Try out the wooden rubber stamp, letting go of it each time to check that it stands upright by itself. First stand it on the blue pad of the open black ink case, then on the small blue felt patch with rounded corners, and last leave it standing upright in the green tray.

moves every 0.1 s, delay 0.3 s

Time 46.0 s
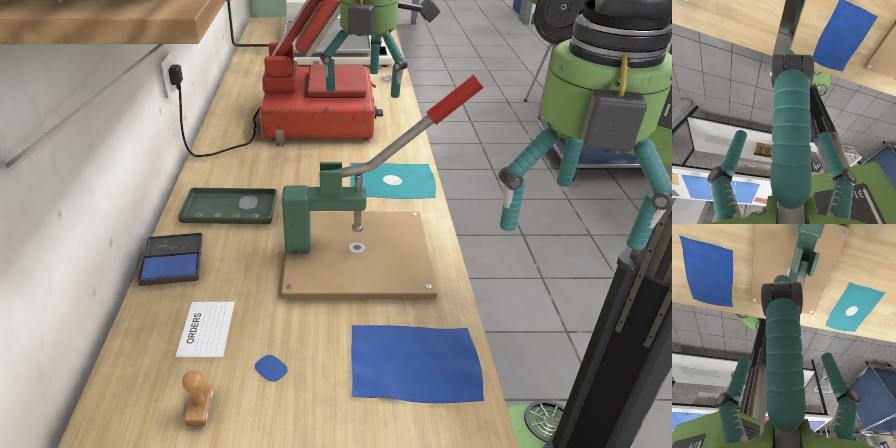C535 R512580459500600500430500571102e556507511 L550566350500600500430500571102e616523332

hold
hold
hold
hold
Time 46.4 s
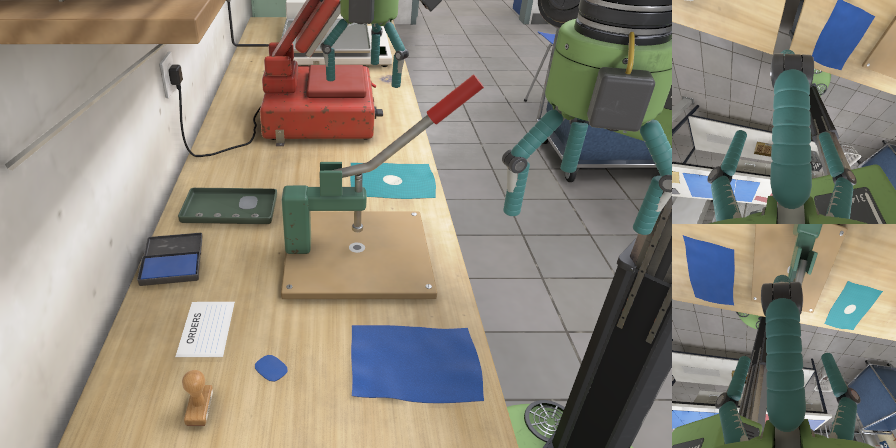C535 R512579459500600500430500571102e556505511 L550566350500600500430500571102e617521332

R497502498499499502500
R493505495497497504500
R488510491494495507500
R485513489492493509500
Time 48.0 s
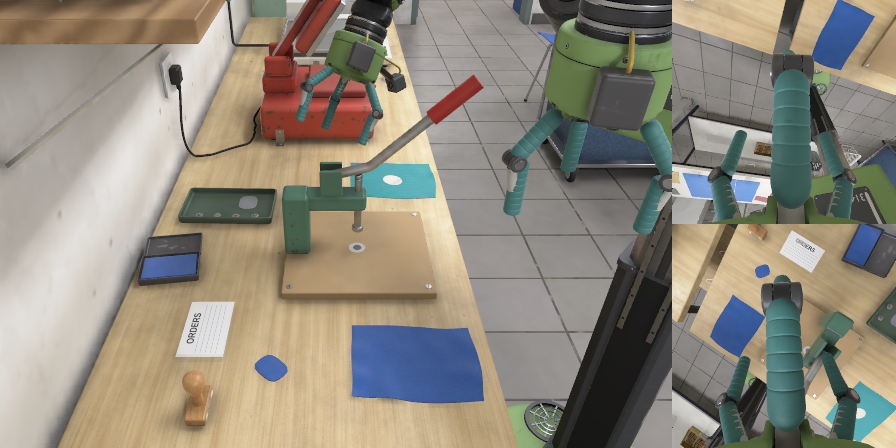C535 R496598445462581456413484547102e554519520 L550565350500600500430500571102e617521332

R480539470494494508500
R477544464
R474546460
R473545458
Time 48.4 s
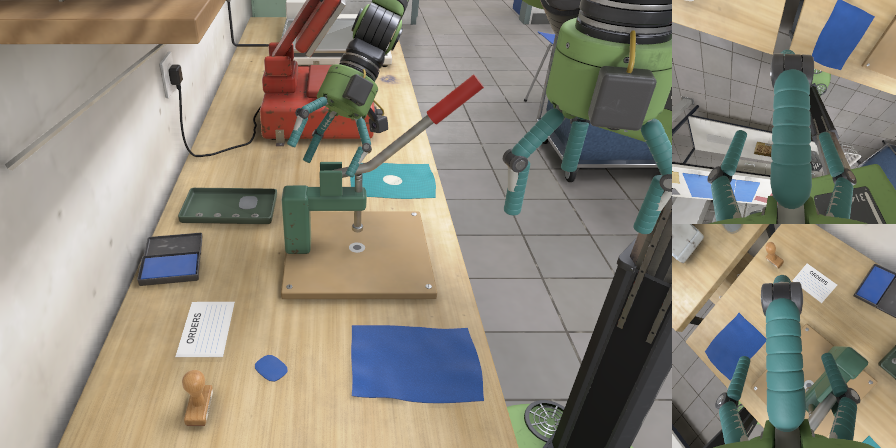C535 R489611436457569442411477539102e547534521 L550565350500600500430500571102e617521332

R472541455 L500500499
R471538454
R470534452
R468531451
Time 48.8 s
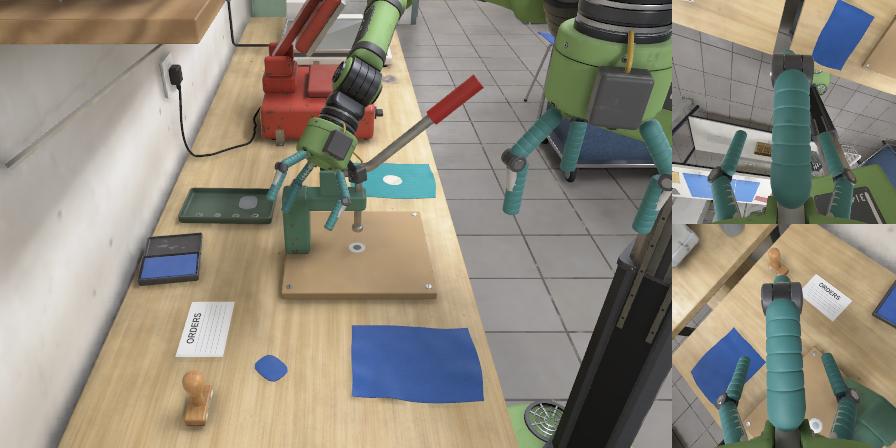C535 R481624423457568441411477539102e532551512 L550565350500600500430500571102e617521332

R466526449e476532448
R465521448500501500500
R464516447
R464513448
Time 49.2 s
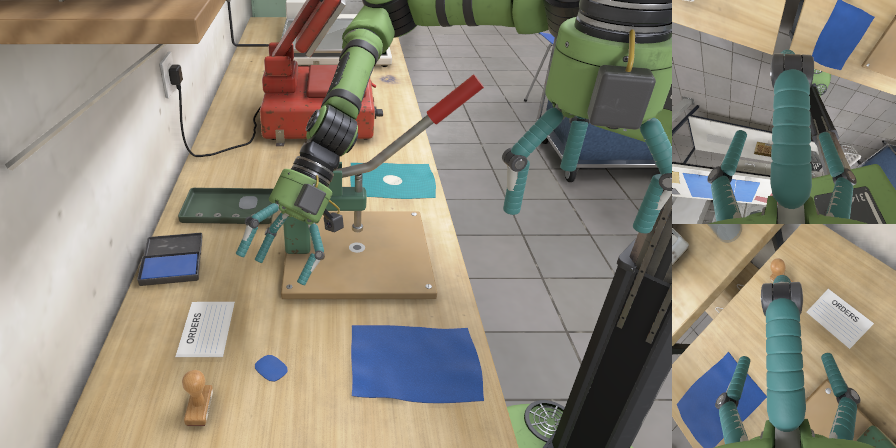C535 R469637404457569442411477539102e522565496 L550565350500600500430500571102e617520332

R466511454
R471510462
R478510474
R486510484
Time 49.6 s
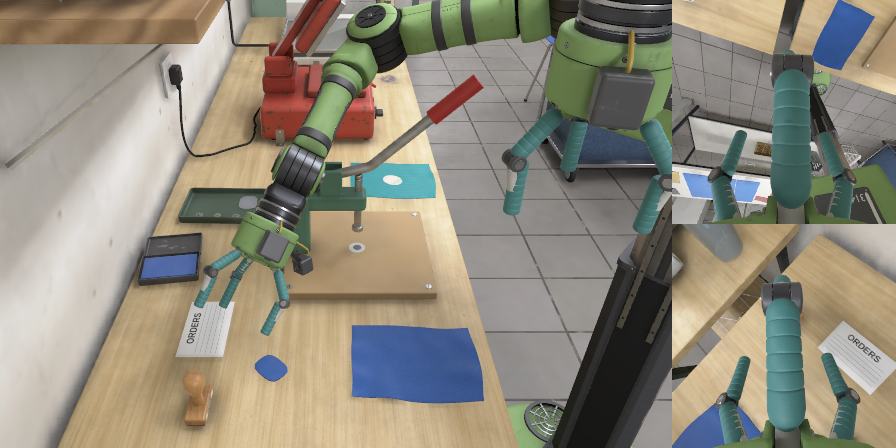C535 R459641388457568441411477539102e516572475 L550565350500600500430500571102e617520332

R492507494
hold
hold
hold
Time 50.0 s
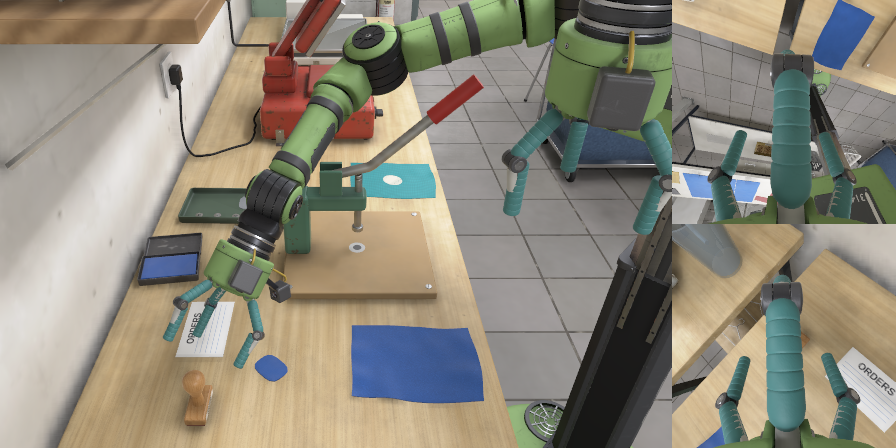C535 R453645380456568442411476539102e516574463 L550565350500600500430500571102e617520332

hold
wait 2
R499506499
R497512498
R495521495
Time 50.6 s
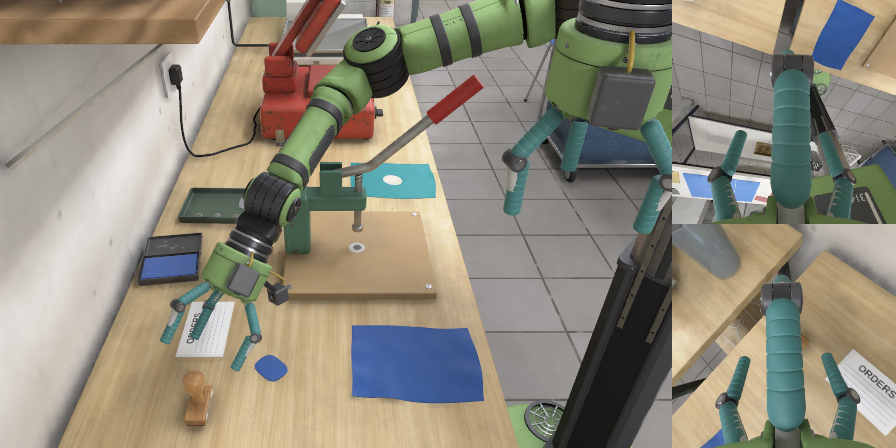C535 R452645380456568442411476539102e516574463 L550565350500600500430500571102e617520332

R493526493
R494528492
R494525493
R496520495
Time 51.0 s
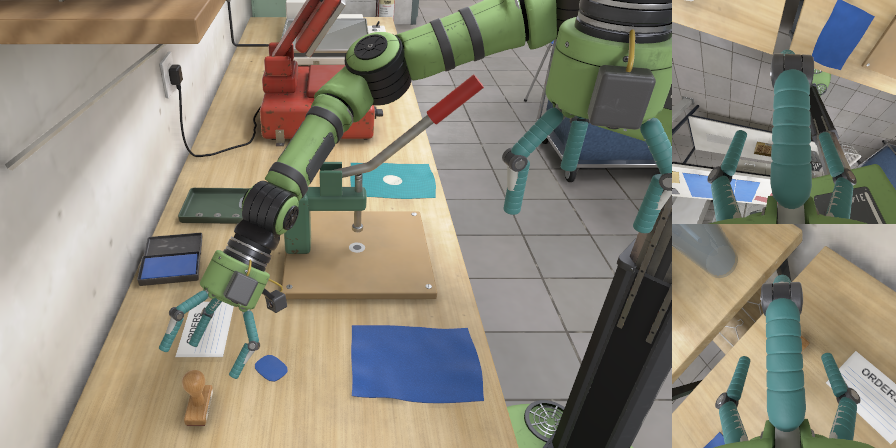C535 R451652379456569442411477539102e517578458 L550565350500600500430500571102e617520332

R497514497
hold
R499503500
hold
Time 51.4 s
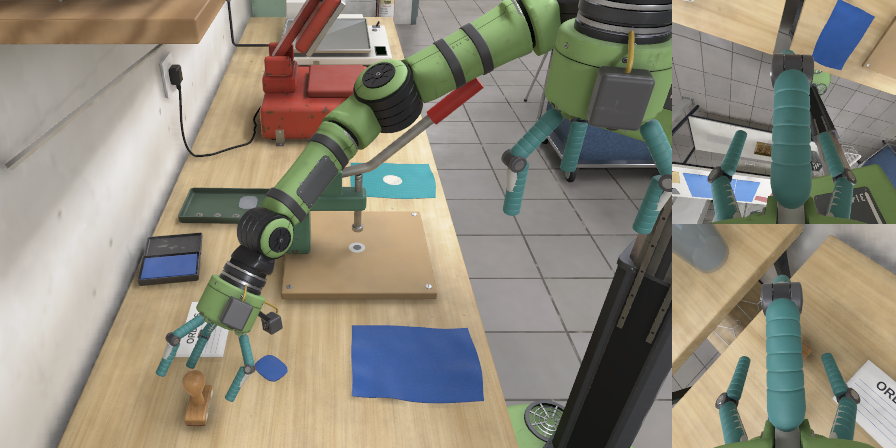C535 R449658377456568442411477539102e521585450 L550565350500600500430500571102e617520332

R500501500500500500460
R500500500500500500460
R500500500500500500460
R500500500500500500460
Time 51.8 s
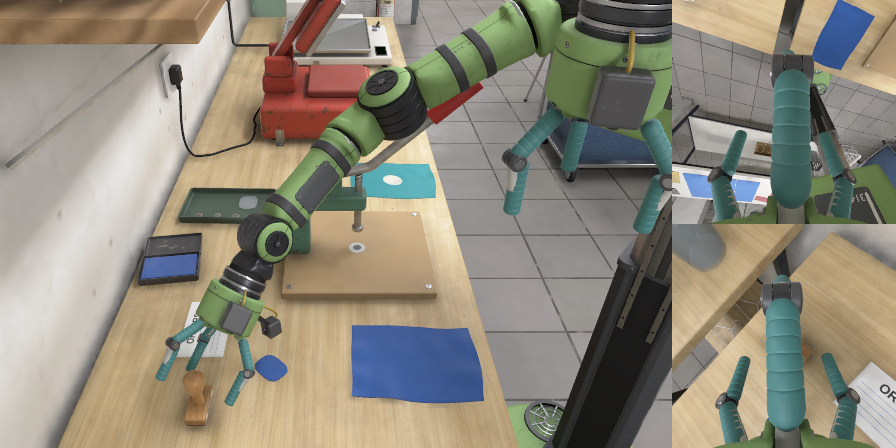C535 R449659377456568442411477539098e521586449 L550565350500600500430500571102e617520332

R500500500500500500460
R500500500500500500460
R500500500500500500462
hold
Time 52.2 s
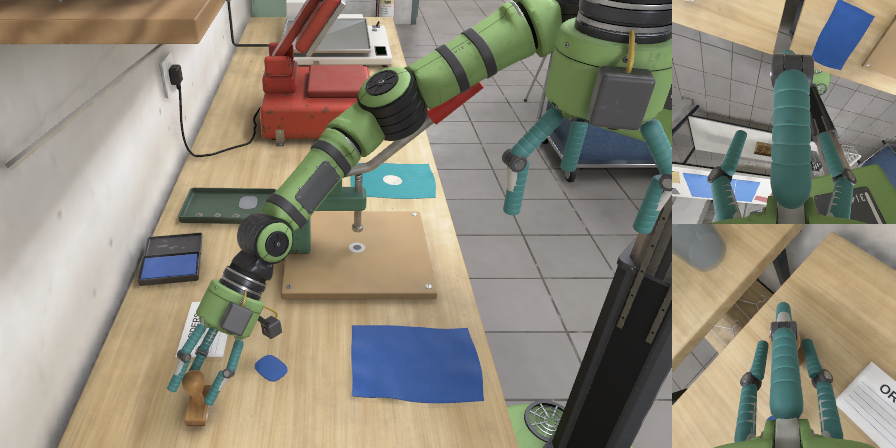C535 R449659377456568442411477539031e521586449 L550565350500600500430500571102e617520332

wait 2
R498494501
R495488502500501500500
R485479507500504500500
R475475514500508500500e490481505
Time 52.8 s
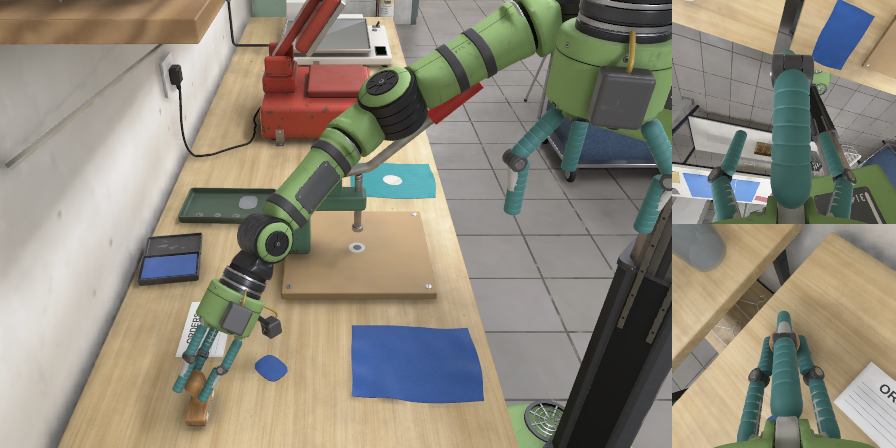C535 R449658377456569442411477539030e521586450 L550565350500600500430500571102e617520332

R464474525500513500500e491480502
R457477534500518500500
R457482540500521500500
R460487543500523500500
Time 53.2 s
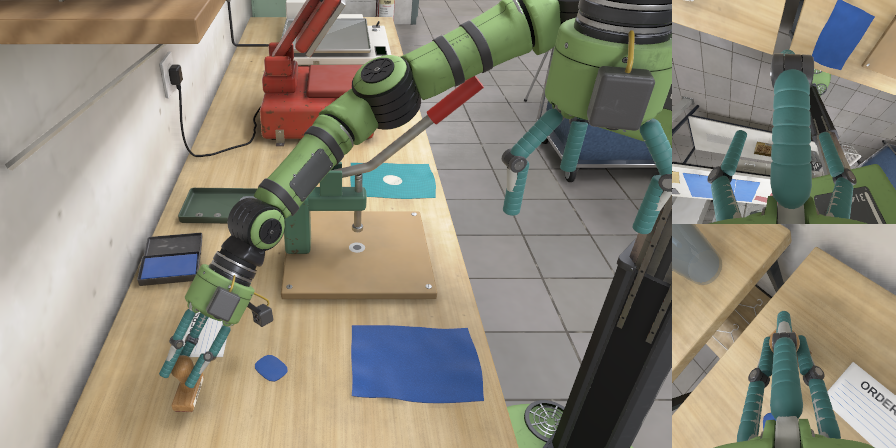C535 R442651381452569445414476546030e518580451 L550565350500600500430500571102e617521332

R465491546500523501500
R469493547500523501500
R474494549500523501500
R478496549500523500500
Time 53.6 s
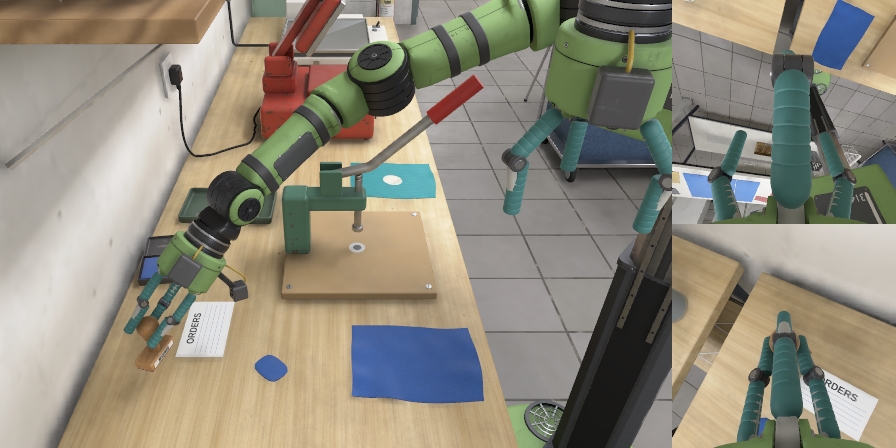C535 R428646396440569460429477566030e517576451 L550565350500600500430500571102e617520332

R482498551500523500500
R484498552500523500500
R488500554500523500500
R491501556500523500500
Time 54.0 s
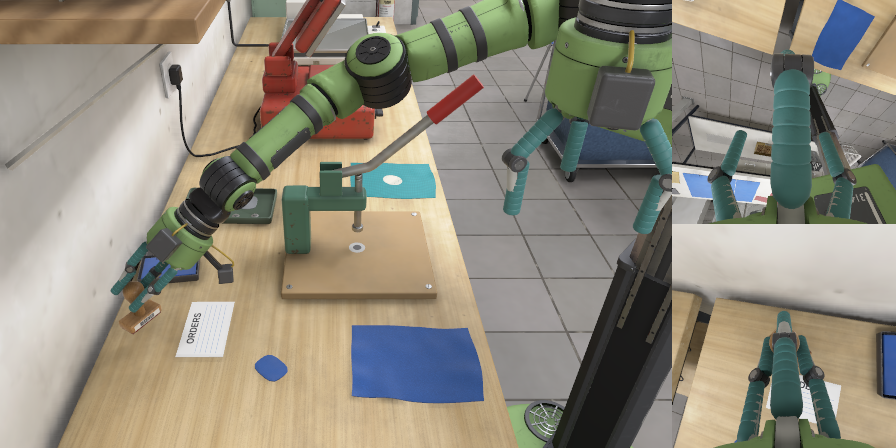C535 R420644415430568480452476585030e516574454 L550565350500600500430500571102e617520332

R496503558500523500500e498495517
R499504558500522500500
R503505556500520500500
R505506551499518500500
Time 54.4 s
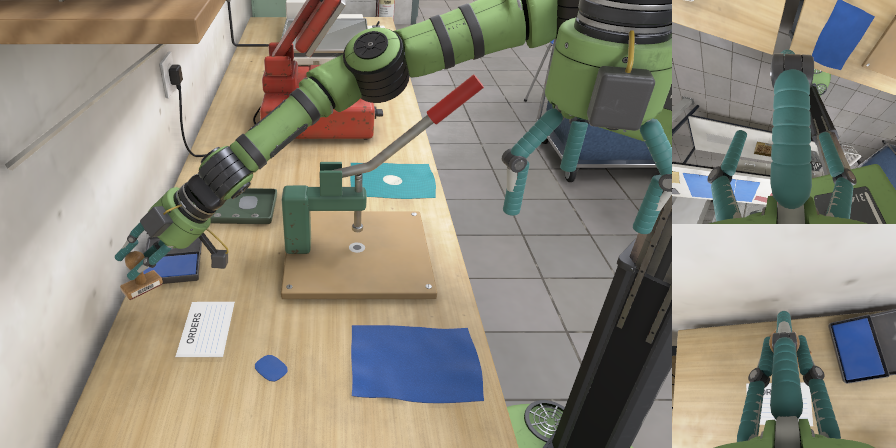C535 R417645435427568500477476594030e515573459 L550565350500600500430500571102e617520332

R508509542499513500500
R508511532500509500500
R507512520
R504510511
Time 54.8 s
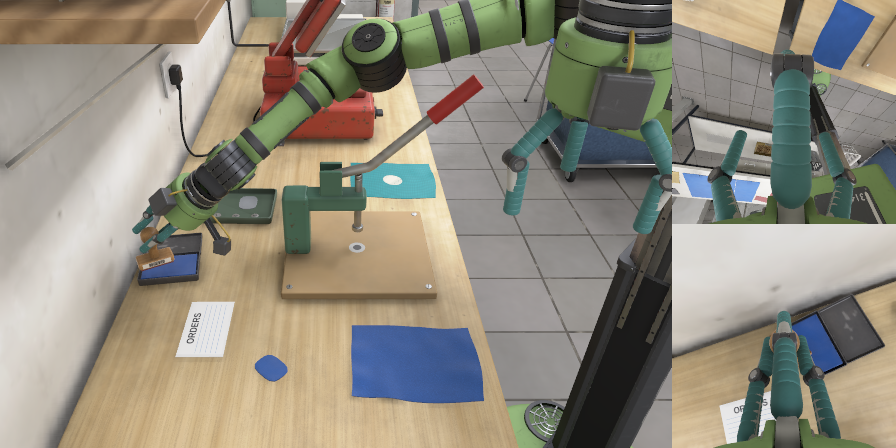C535 R419647452428568513496477597030e515572466 L550565350500600500430500571102e617521332

R502507504
hold
hold
hold
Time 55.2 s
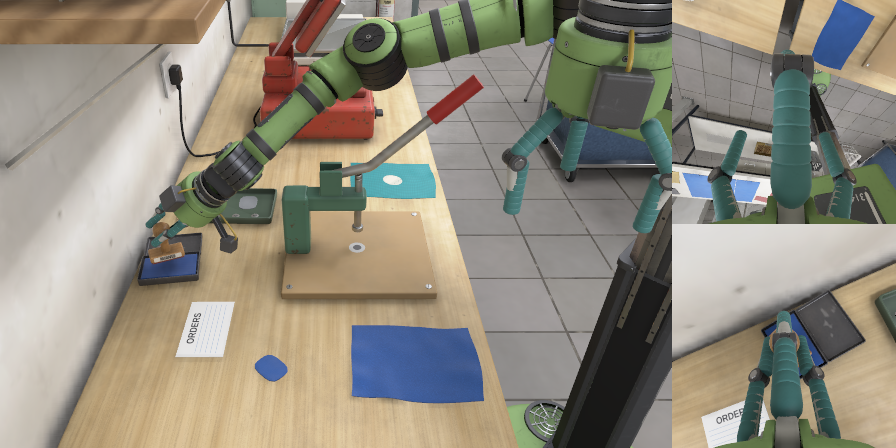C535 R420650456428568516498476597030e516574469 L550565350500600500430500571102e617521332

R500504500
R500508500
R500512500
R500512500
R500510499
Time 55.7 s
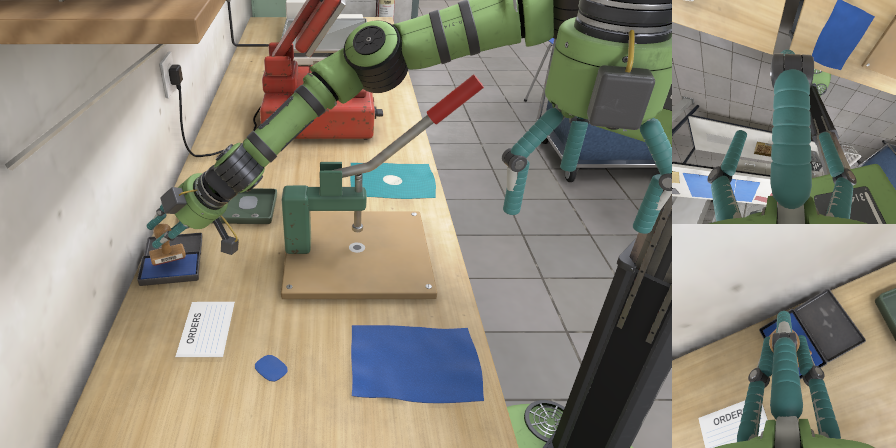C535 R420651456428568516498476597030e516575468 L550565350500600500430500571102e617521332

R500507500
hold
R500502500500500500540
R500501500499500500540
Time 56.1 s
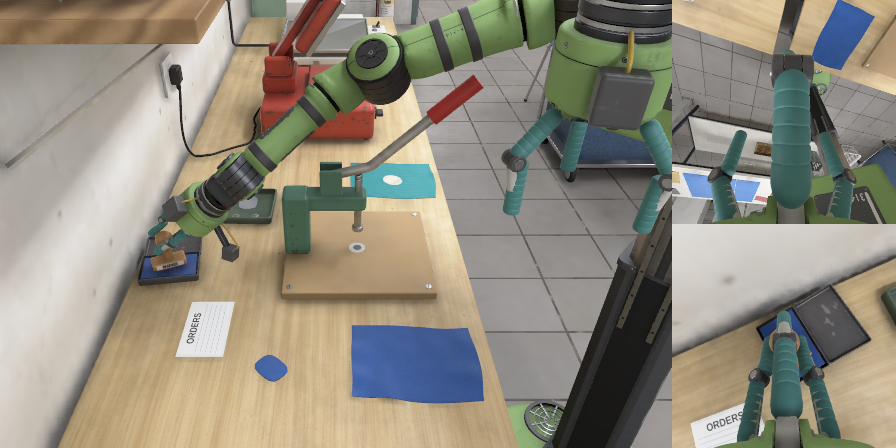C535 R420655456428568516498476597030e517578464 L550565350500600500430500571102e617521332

R499500500499500500540
R499499500500500500540
R500499500500500500532
hold
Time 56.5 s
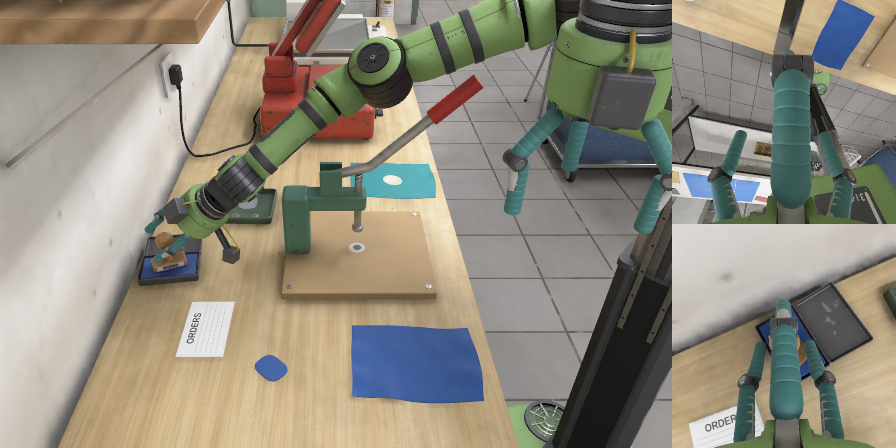C535 R420655456428568515498476597071e517579464 L550565350500600500430500571102e617521332

hold
hold
hold
R500500500500500500460
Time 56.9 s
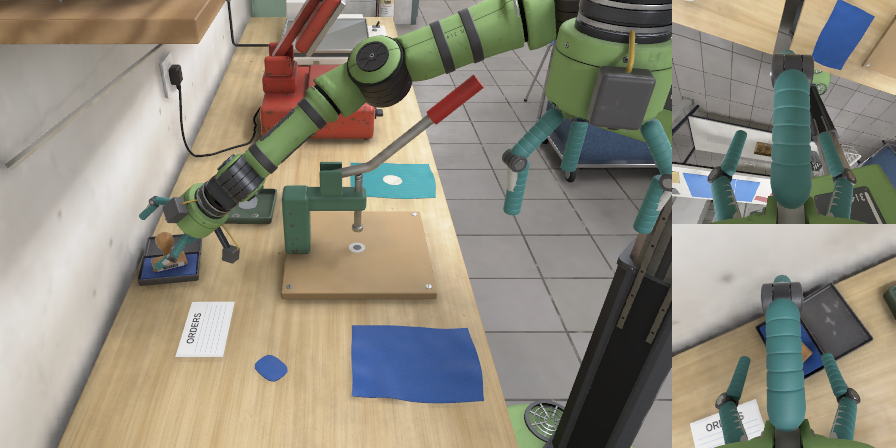C535 R420655456428568515498476597102e517579464 L550565350500600500430500571102e617521332

R500500500500500500460
R500500500500500500460
R500500500500500500460
R500500500500500500460
R500500500500500500460
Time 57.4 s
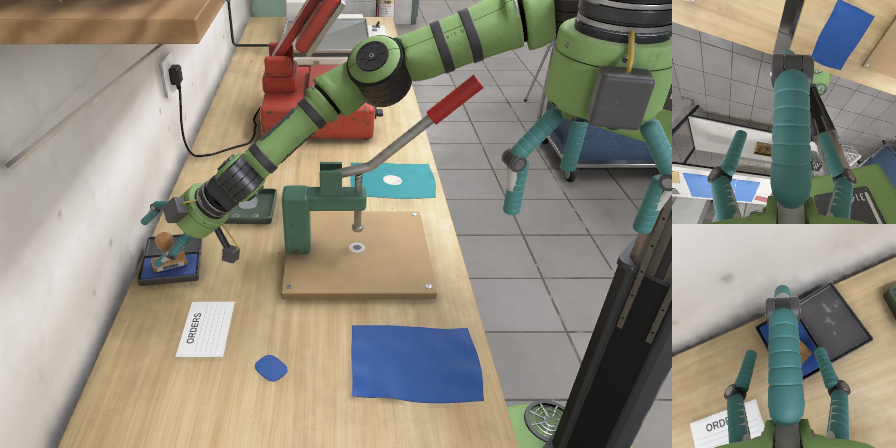C535 R420655456428568515498476597055e517579464 L550565350500600500430500571102e617521332

R500500500500500500469
hold
R501497499
R502491497
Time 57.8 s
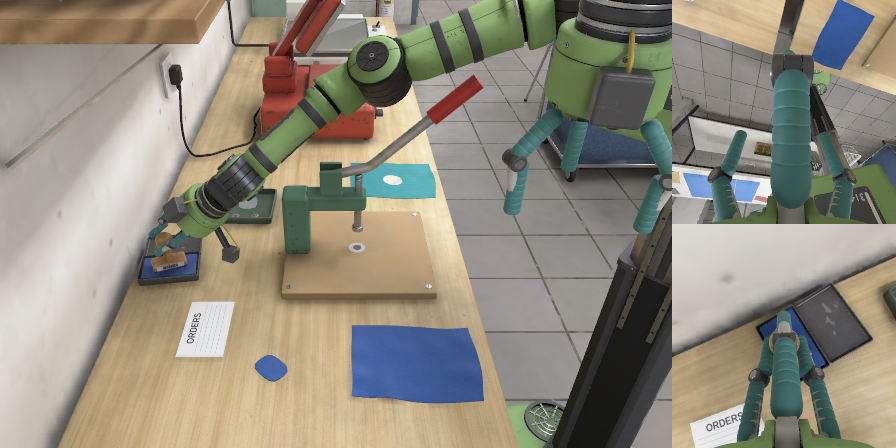C535 R420655456428568515498476597030e517579464 L550565350500600500430500571102e617521332

R506484490500501500500
R514480480500503500500e493477513
R524480467500507500500
R533484458500510500500
R539489452500512500500
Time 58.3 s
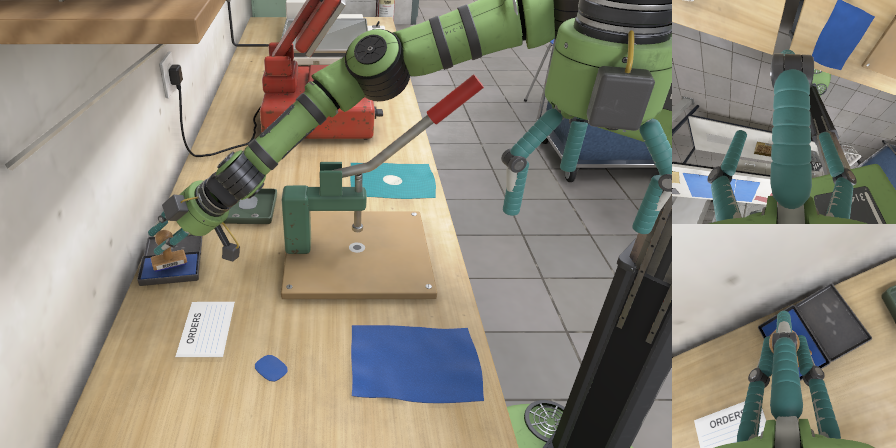C535 R422651453429568516499477597030e516574468 L550565350500600500430500571102e617521332

R542493450500514500500
R544496450500515500500e498501466
R545498451500516499500
R546500451501516499500
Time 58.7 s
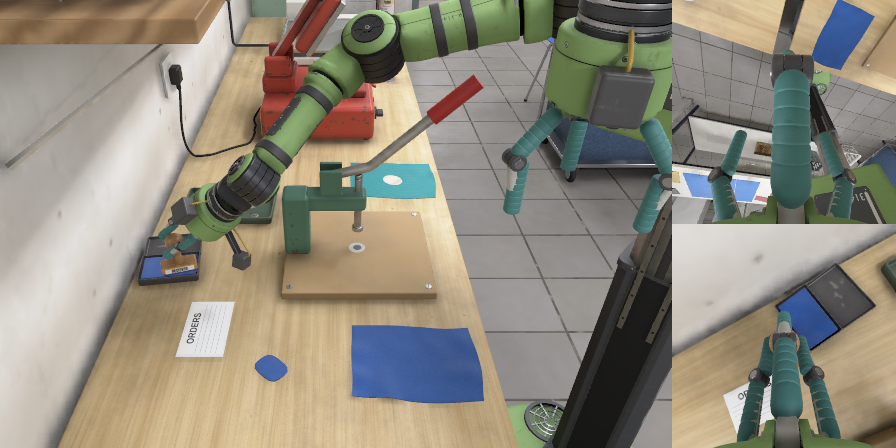C535 R434646438431568525512477597030e515570466 L550565350500600500430500571102e616521332

R547501452501516500500
R548503453500515500500
R547504455500514500500
R545506458500513500500e516511453
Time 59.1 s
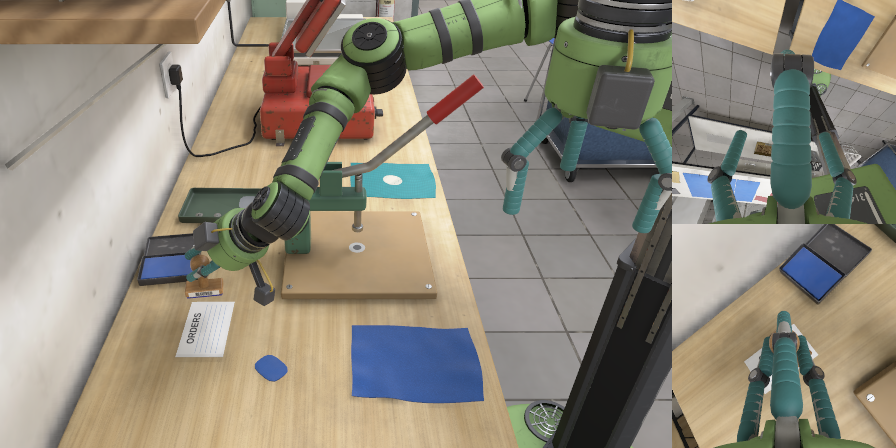C535 R447646423437569536527477593030e515572452 L550565350500600500430500571102e617520332

R541508462500511500500
R535510467500509500500
R527511474500506500500
R519512481
